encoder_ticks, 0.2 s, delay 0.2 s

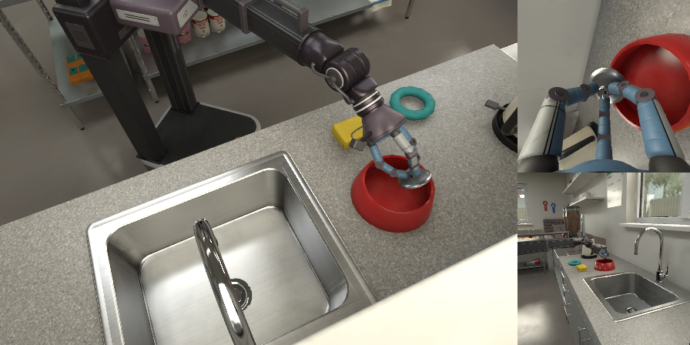R joints 28 164 164 0 -34 -160, 908 -455 292, 73 -39 -56, -31 55 -78, 16, tips 0 -17 146, 14 8 146, -12 8 146. Torso joints 690. Camera 799 -944 917, -25 50 -83, 93 37 -6
2366,164,164,2047,1660,227,16,0,-17,146,14,8,146,-12,8,146,690

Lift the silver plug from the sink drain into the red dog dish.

2367,189,189,2052,1475,224,1,0,-6,140,-4,-1,136,4,0,137,690
